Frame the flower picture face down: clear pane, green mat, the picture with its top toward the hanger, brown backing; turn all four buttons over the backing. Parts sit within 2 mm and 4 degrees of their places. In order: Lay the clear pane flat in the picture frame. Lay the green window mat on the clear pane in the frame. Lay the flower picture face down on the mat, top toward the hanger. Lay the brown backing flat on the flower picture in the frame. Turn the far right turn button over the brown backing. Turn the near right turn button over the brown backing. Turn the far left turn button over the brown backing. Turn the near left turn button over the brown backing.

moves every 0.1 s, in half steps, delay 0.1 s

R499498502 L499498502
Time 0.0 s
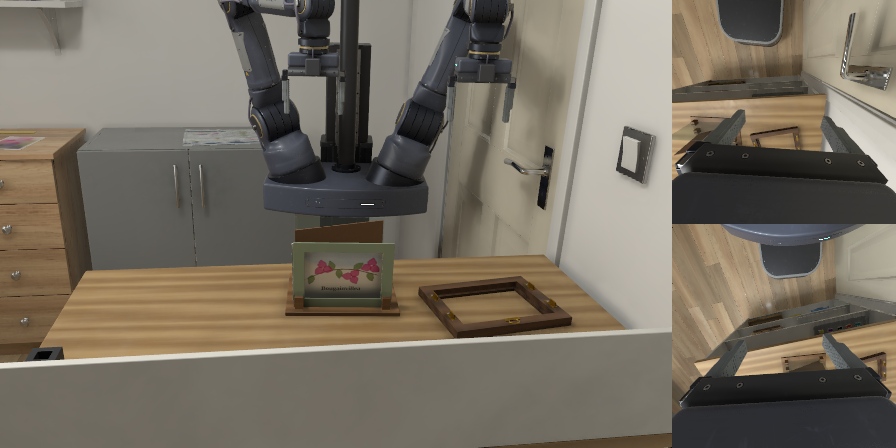C521 R488563591500600500600500498110e439500651 L578563576500600500600500499110e587502654

B503498498
B509494492
B518487485
B528480477
B536475471
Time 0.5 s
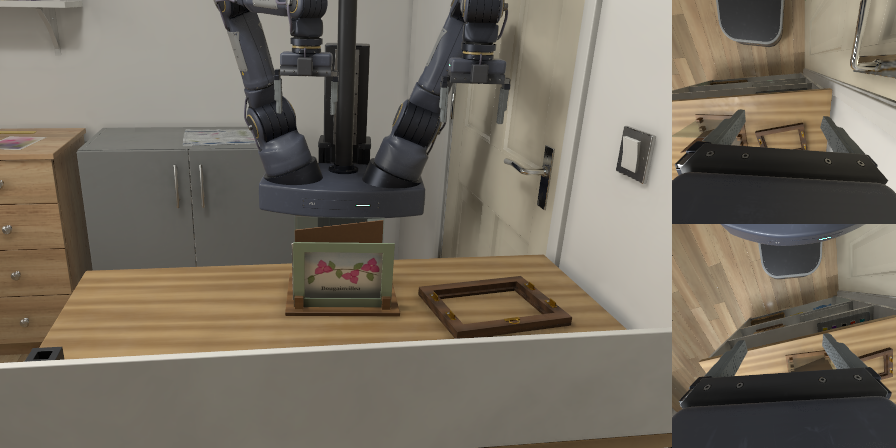C521 R482562587500600500600500495110e436500649 L572562569500600500600500496110e584502648

B543470464
B548465460
B551462457
B554460455
B556460453
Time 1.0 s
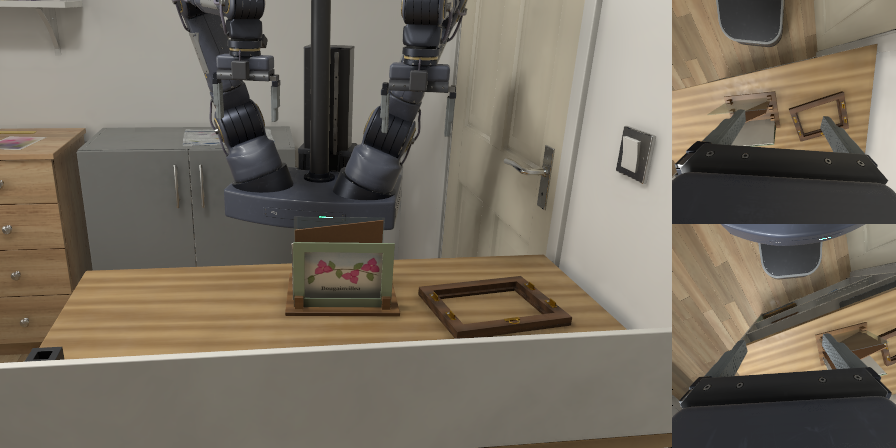C521 R450563568500600500598500481110e414500637 L536563538500600500598500481110e561502617

B553462455
B551462456
B547465460
B543470465
B535476471
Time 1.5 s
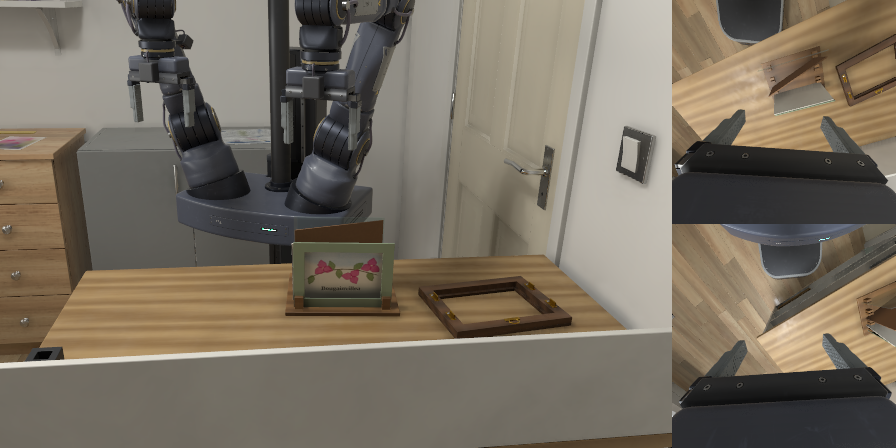C521 R410563552500600500594500466110e386500627 L490562509500600500594500466110e528502582

B527481477
B519486484
B509494493
hold
L505500503
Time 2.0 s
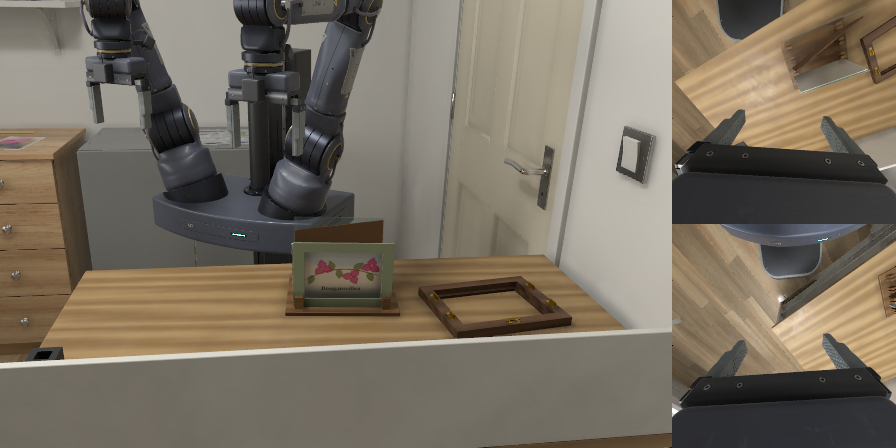C521 R394563548500600500592500460110e373500624 L472562500500600500592500460110e511502569

hold
hold
hold
hold
hold
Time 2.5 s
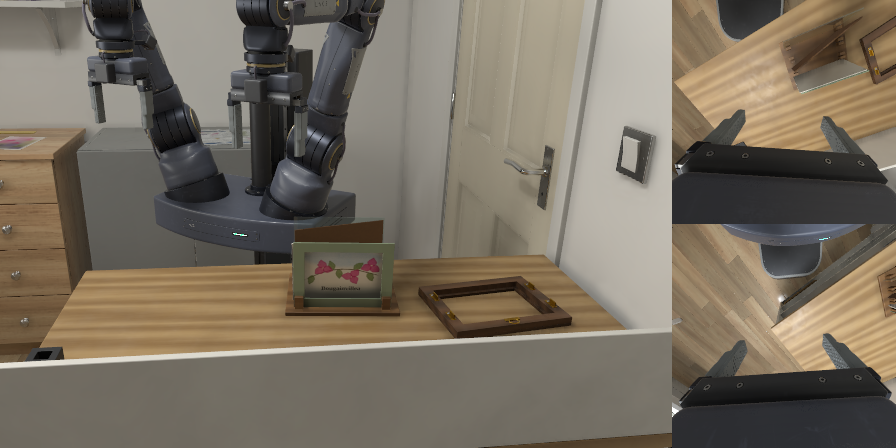C521 R395563548500600500592500460110e373500623 L473563500500600500592500460110e511502569

L507506508499492502460
L516514517499480502460
L531524528500464504460
L542534536501450507500
L555542547502436510500
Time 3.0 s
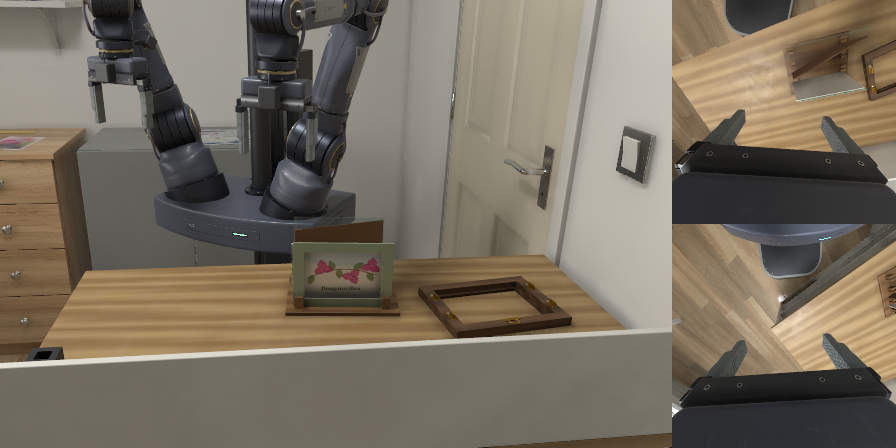C521 R395563548500600500592500460110e373500623 L477567504498600500598502479106e513502573

L561546552502428510460
L564546556504424511460
L565546554506422510463
L561544552508422511500
L555540547508424511500
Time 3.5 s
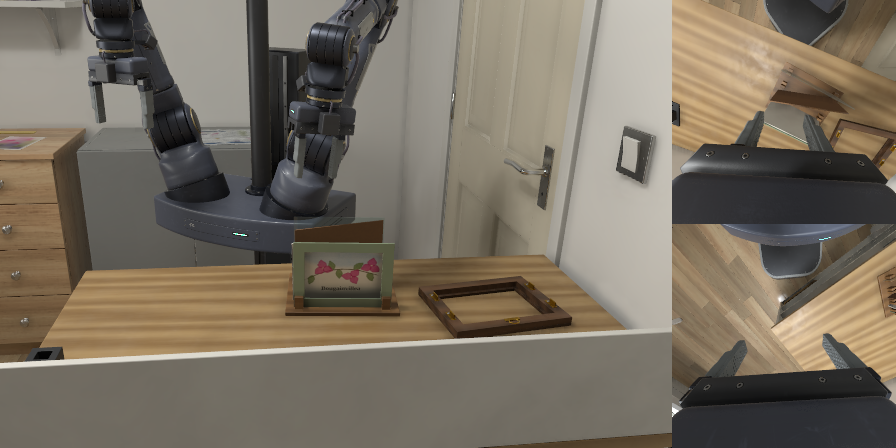C521 R395563548500600500592500460110e373500623 L494579517488599499589511545049e520502590

L549540544510424512500
L543538539513424511500
L533536532513426511500
L527534527513428511500
L517530520513434509500
